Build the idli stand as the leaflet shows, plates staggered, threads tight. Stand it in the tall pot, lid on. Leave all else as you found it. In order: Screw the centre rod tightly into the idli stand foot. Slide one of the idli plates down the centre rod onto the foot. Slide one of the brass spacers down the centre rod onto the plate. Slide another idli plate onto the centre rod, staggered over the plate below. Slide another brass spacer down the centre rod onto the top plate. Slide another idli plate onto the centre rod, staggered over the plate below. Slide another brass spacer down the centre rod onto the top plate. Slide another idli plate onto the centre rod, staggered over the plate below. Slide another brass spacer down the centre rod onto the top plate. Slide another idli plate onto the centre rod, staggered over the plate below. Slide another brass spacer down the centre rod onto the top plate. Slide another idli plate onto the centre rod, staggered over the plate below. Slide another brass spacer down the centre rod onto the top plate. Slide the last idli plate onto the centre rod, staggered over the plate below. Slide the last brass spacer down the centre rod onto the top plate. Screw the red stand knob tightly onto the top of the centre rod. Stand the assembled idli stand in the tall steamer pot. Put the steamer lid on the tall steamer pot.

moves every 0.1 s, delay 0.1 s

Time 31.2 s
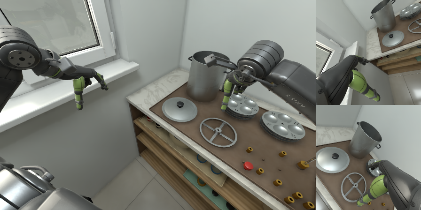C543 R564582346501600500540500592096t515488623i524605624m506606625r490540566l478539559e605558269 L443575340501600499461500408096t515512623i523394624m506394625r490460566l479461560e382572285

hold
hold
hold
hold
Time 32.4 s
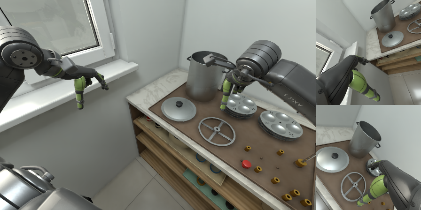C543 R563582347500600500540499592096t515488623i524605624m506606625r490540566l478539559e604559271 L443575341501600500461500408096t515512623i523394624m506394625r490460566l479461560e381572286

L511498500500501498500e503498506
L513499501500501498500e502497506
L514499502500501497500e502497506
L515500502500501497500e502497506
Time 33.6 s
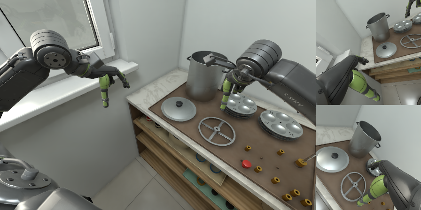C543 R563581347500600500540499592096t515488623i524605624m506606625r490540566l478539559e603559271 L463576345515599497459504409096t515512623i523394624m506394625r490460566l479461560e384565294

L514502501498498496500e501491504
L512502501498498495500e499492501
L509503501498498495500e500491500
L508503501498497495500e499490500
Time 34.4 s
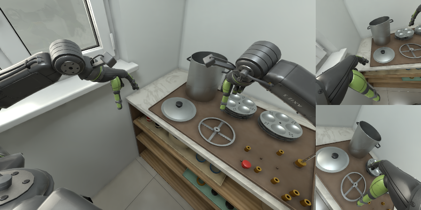C543 R563582347500600500540499592096t515488623i524605624m506606625r490540566l478539559e603559271 L471580348529595493467503406096t515512623i523394624m506394625r490460566l479461560e384558295

L502503501498496495500
L502503500498496496500
L502503500498497497500
L501502500499497497500e498498498
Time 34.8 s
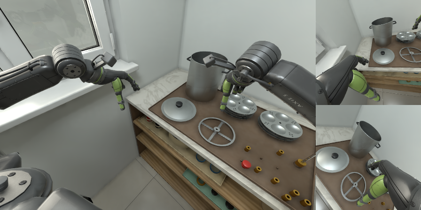C543 R563582347500600500540499592096t515488623i524605624m506606625r490540566l478539559e604559271 L472582348536593491472501404096t515512623i523394624m506394625r490460566l479461560e383556293

L501501500499497497500
L501501499499498497500
L500501499499499498500
L500500499499499499500
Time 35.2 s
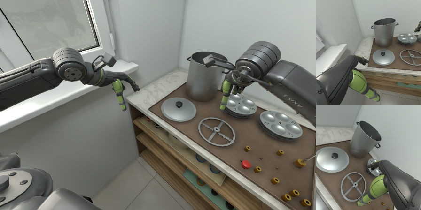C543 R563582347500600500540499592096t515488623i524605624m506606625r490540566l478539559e603559271 L472583349540591491476500403096t515512623i523394624m506394625r490460566l479461560e382556292

hold
hold
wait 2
L501498498
L501497497
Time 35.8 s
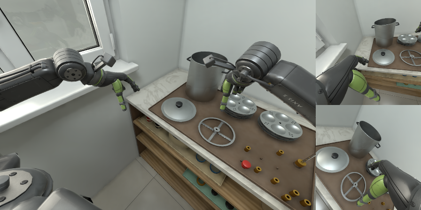C543 R563582347500600500540499592096t515488623i524605624m506606625r490540566l478539559e603559271 L472583349541591490477500403096t515512623i523394624m506394625r490460566l479461560e382556292

hold
hold
R501499498t500501500i500499500m500499500
R507502494501503501500t500512501i500485501m500488500
R514506489502507502500i500485501
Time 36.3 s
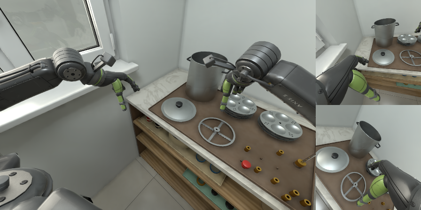C543 R563582347500600500540499592096t515488623i524605624m506606625r490540566l478539559e604559271 L472583349541591490477500403096t515512623i523394624m506394625r490460566l479461560e382556292

R525511482503512503500t500513501i500488500m500488500
R536516476504516504500t500511500i500489500m500488500
R544520470505520504500t500512500i500488500m500488500
R549522467506523505500t500512500i500488500m500488500
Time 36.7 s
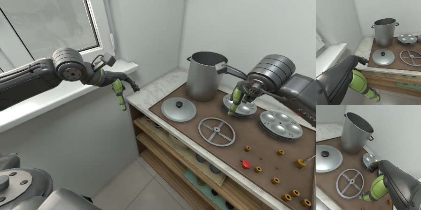C543 R574587340497600505555498584069t515504625i524587625m506590625r490540566l478539559e612563262 L472583349541591490477500403096t515512623i523394624m506394625r490460566l479461560e382556291

R550523465506524506500t500511500i500495500m500489500e524520457
R550523465506524505500t500503500i500496500m500495500
R550524466506523505500t500502500m500496500
R550524466506523505500t500501500
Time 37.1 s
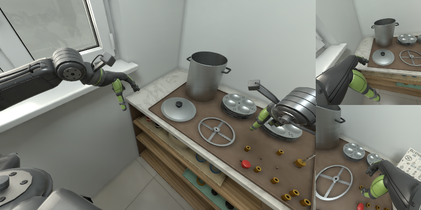C543 R595598326493598517581496558044t515517625i524576625m506576625r490540566l478539559e622571243 L472583349541591490477500403096t515512623i523394624m506394625r490460566l479461560e381555292

R549524465505524505500t501514498i499493499m500492498r500501498l501500499
R549524465506524506500t500506499i500497499m500497499r500501500l501500500
R548523467506523506500t500499500i500502500m500502500r500500501
R547522468505522505500
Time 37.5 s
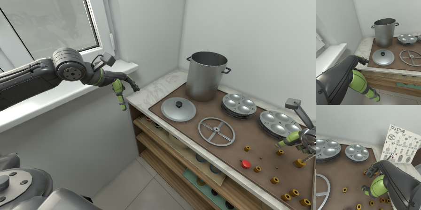C543 R617609312492595529597500526030t516525623i523570625m506570624r490541565l479539559e628574222 L472583349541591490477500403096t515512623i523394624m506394625r490460566l479461560e381556292

R542520471505520504500
R537519474505518504500
R531517480504516503500
R526517487503513502500
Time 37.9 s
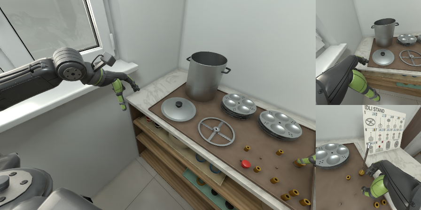C543 R636618300496592539600507495040t515520624i523574625m506575625r490540566l479539559e629572207 L472583349541591490477500403096t515512623i523394624m506394625r490460566l479461560e381556292

R517518498502508501500
R509518508
R504514510500501500500
R502509507
